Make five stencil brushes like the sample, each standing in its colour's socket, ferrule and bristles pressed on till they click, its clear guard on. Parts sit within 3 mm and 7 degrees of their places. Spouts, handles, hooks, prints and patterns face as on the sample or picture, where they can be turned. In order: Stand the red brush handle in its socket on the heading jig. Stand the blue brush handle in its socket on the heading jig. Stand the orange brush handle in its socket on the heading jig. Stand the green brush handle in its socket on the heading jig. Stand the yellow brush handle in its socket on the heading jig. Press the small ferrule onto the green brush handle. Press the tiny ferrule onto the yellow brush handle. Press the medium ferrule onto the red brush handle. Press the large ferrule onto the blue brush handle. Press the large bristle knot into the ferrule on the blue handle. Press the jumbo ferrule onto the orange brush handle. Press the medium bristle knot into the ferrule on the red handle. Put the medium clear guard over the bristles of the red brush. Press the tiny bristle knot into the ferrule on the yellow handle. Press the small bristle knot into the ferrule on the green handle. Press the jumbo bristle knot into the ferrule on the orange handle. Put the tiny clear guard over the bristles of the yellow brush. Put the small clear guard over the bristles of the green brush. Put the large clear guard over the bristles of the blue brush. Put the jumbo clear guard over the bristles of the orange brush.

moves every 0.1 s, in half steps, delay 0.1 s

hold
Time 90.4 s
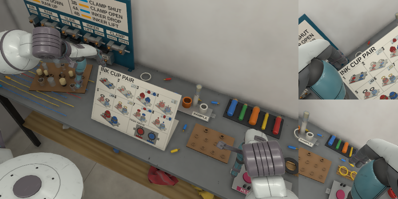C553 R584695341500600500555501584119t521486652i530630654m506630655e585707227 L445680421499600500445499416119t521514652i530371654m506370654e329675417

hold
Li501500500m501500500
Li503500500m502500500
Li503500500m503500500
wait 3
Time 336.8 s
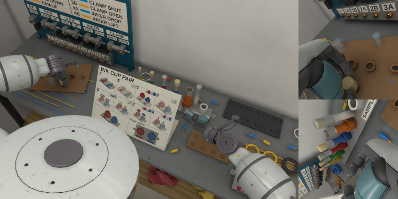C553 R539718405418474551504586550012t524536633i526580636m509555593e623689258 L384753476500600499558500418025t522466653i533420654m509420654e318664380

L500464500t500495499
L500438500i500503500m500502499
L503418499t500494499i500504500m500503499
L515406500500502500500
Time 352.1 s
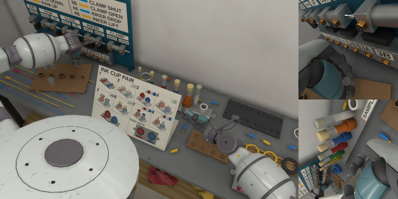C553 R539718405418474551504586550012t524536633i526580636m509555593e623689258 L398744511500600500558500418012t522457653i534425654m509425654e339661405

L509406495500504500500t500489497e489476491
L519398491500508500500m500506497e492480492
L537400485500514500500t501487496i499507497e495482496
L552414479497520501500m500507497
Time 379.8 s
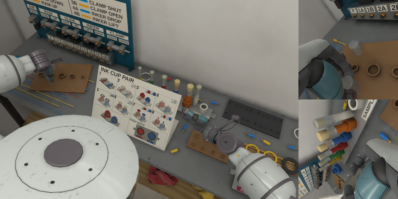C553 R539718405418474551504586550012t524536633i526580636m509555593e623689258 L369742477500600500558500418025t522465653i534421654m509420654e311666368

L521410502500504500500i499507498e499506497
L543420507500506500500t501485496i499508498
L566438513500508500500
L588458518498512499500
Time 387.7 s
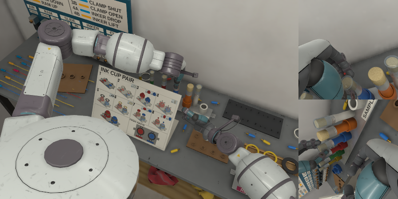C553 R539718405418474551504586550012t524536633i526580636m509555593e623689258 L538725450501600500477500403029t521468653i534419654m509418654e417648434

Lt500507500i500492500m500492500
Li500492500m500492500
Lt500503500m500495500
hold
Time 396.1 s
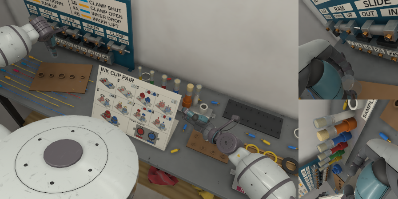C553 R539718405418474551504586550012t524536633i526580636m509555593e623689258 L377725505500600500552500415030t522468653i534418654m509418654e324661389

L605480462498512499500
L605480462498512499500
L605480462498514499500
L605482462498514499500e525490532
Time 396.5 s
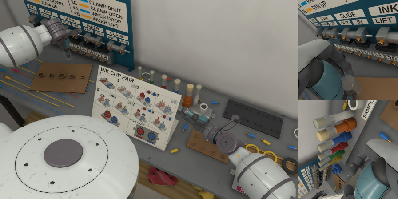C553 R539718405418474551504586550012t524536633i526580636m509555593e623689258 L402720496500600500543500410030t522468653i534418654m509418654e328660394

L605482462498512499500e532484537
L605478462500512500500
L605482462500512500500
L605480462500512500500
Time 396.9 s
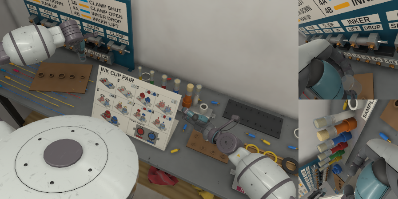C553 R539718405418474551504586550012t524536633i526580636m509555593e623689258 L424716488500600500535501406030t522468653i534418654m509418654e335658401

L605482462498512499500
L605480462498514499500e551484543
L605480462498514499500e554480542
L605480462500512500500
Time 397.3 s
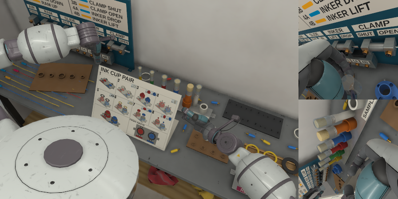C553 R539718405418474551504586550012t524536633i526580636m509555593e623689258 L446712480500600500526500403030t522468653i534418654m509418654e345655410

L605480462500512500500t500485496
L605482462498512499500
L605480462498512499500e574480542
L605480462498512499500e574478540
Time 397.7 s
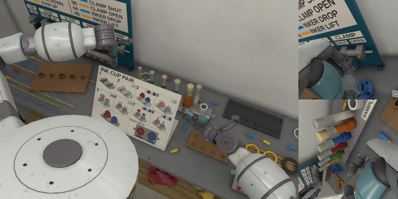C553 R539718405418474551504586550012t524536633i526580636m509555593e623689258 L467708472500600500518500402029t521467653i534418654m509418654e360652419

L605480462500514500500e580478538
L606484460500514500500e580486536
L605476462501512498500e582484532
L603480461498512499500e585484529
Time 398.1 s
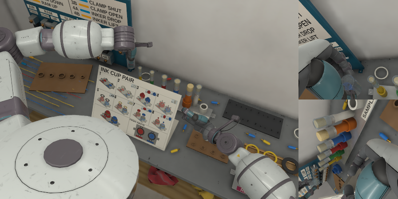C553 R539718405418474551504586550012t524536633i526580636m509555593e623689258 L487704465499600500510500400029t521467653i534418654m509418654e377648427

L605478462500512500500e589482526
L605480462500512500500e590482523
L606482460500514500500e592484519
L605480462501514498500e591486515
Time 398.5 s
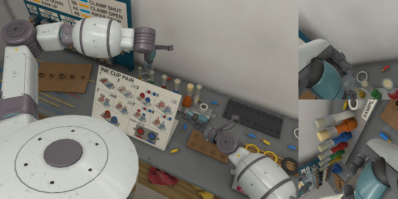C553 R539718405418474551504586550012t524536633i526580636m509555593e623689258 L508700457499600500501500400029t521467653i534418654m509418654e396644432

L603480461501512498500e593486511
L603478461501512498500e593482506
L603480461500512500500e596488504
L595484464500512500500e587488500
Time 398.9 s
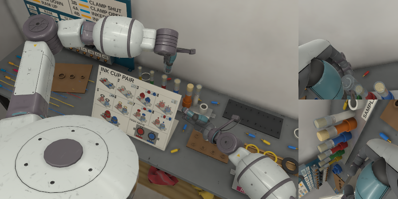C553 R539718405418474551504586550012t524536633i526580636m509555593e623689258 L530696449499600500492500400029t521467653i534418654m509418654e416641433

L585490468501510498500e580492497
L570512473501508498500e564502497
L554536479499508497500
L532556490
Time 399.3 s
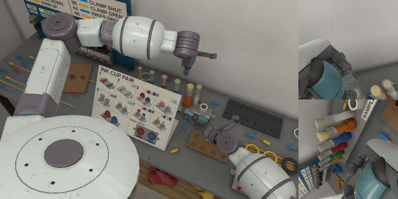C553 R539718404418474551504586550012t524536633i526580636m509555593e623689258 L547696443499600500485500401029t521467653i534418654m509418654e430642433

L512566497500502500500
L503558499e506522502
L500540500e504516502
L500518500e502508501
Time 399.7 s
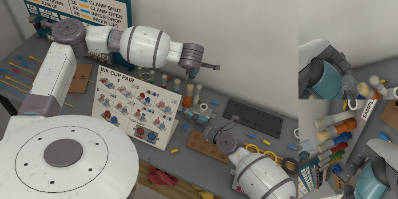C553 R539718405418474551504587550012t524536633i526580636m509555593e623689258 L550708442499600500483500401029t521467653i534418654m509418654e432647433

hold
hold
hold
L504506502
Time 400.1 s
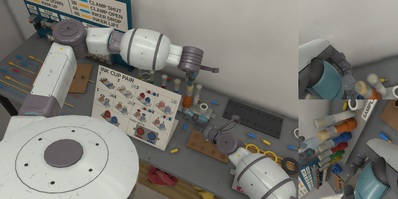C553 R539718405418474551504586550012t524536633i526580636m509555593e623689258 L550710442499600500483500401029t521467653i534418654m509418654e432648433

L508512506499500497500
L512514507
L510512506499500497500
L507514503
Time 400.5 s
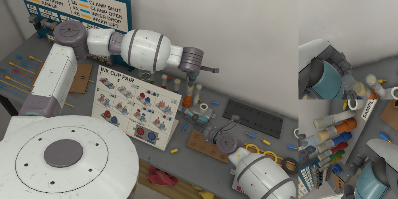C553 R539718405418474551504586550012t524536633i526580636m509555593e623689258 L552712443500600500483500401029t521467653i534418654m509418654e433649434

L502516501
L500520500
L500524500
L500530500
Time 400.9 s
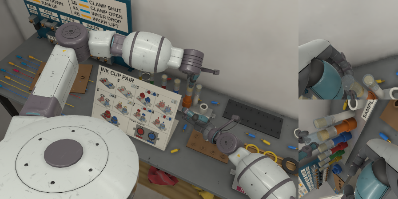C553 R539718405418474551504586550012t524536633i526580636m509555593e623689258 L553715443501600499483500401029t521467653i534418654m509418654e433652434

L500536500e502512501
L500542500
L500542500
L500538500
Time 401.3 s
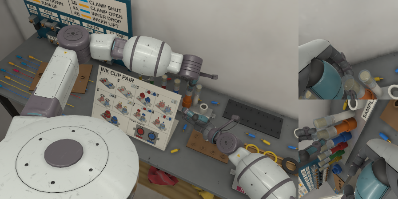C553 R539718405418474551504586550012t524536633i526580636m509555593e623689258 L553723443501600499483500401029t521467653i534418654m509418654e434655434

L500532500
L498526499
L499522502t502486497
L499514502
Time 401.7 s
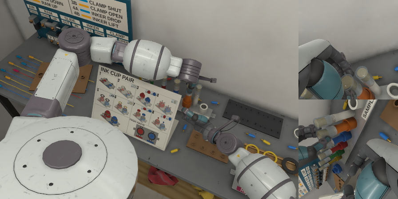C553 R538718404418474551504586550012t524536633i526580636m509555593e623689258 L553725443502600500483500401029t521467652i534418654m509418653e434657434

L500504500
L500496500e503490499
L500490500
L500490500
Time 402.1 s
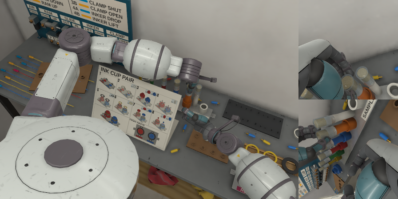C553 R539718405418474551504586550012t524536633i526580636m509555593e623689258 L553724443501600499483500401029t522468652i534418654m509418653e434655434

hold
hold
hold
L500504500
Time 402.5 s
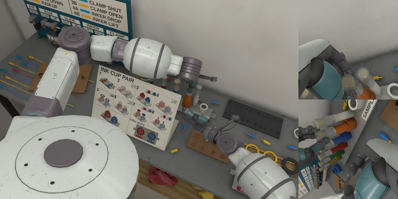C553 R539718405418474551504586550012t524536633i526580636m509555593e623689258 L553724443501600499483500401029t522468652i534418654m509418653e434655434

L500506500
L500506500
hold
hold
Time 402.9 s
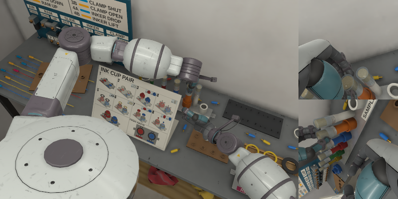C553 R539718405418474551504586550012t524536633i526580636m509555593e623689258 L553725443501600499483500401029t522468652i534418654m509418653e434656434

hold
Lt500493498i499504499m500503499
Lt500499500i500501500m500501500
Lt500501500i500499500m500499500
hold
Lt500501500i500499500m500499500
Li500499500m500499500
Lt500505500i500494500m500494500
Lt500506500i500492500m500492500
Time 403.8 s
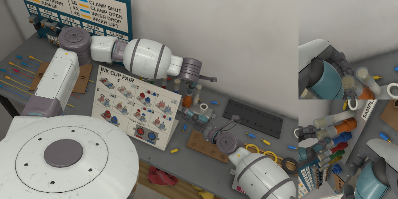C553 R539718405418474551504586550012t524536633i526580636m509555593e623689258 L553725443501600499483500401036t521471653i534414654m509415654e434656434

hold
hold
Lm500499501
hold
L500492500
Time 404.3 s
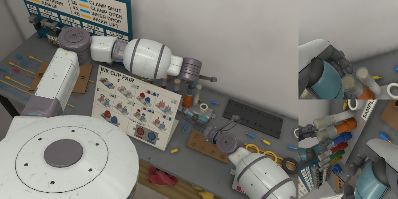C553 R539718405418474551504586550012t524536633i526580636m509555593e623689258 L553725443501600499483500401048t521476653i534408654m509408655e434656434

L500478500
L500454500
L498432499e496464498
L498418499e497454497
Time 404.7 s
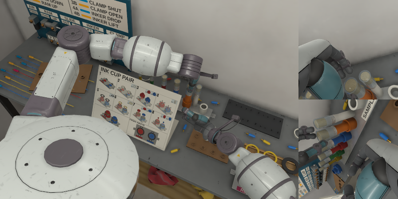C553 R539718405418474551504586550012t524536633i526580636m509555593e623689258 L552714443501600500483500401048t521476653i534408654m509408655e433652434

L501416498e500454496
L500428500
L500450500
L502470501
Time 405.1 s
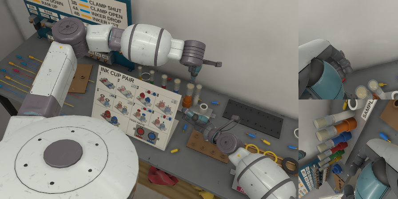C553 R539718404418474551504586550012t524536633i526580636m509555593e623689258 L552701443501600499483500401048t521476653i534408654m509408655e433644433

L502488501
L499498502
hold
hold
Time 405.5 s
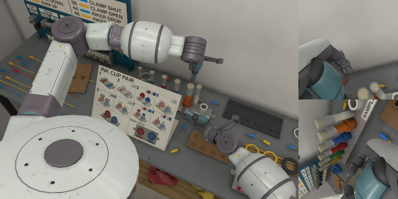C553 R539718405418474551504586550012t524536633i526580636m509555593e623689258 L553700443501600499483500401048t521476653i534408654m509408655e433644433

hold
hold
hold
hold
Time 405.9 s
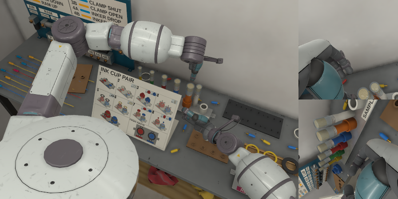C553 R539718405418474551504586550012t524536633i526580636m509555593e623689258 L553700443501600499483500401048t521476653i534408654m509408655e433644433

hold
hold
hold
hold
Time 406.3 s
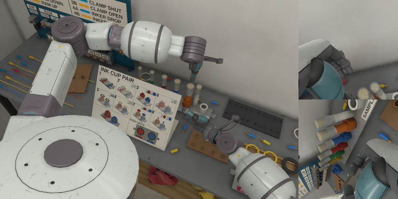C553 R539718405418474551504586550012t524536633i526580636m509555593e623689258 L553700443501600499483500401048t521476653i534408654m509408655e433644433

done
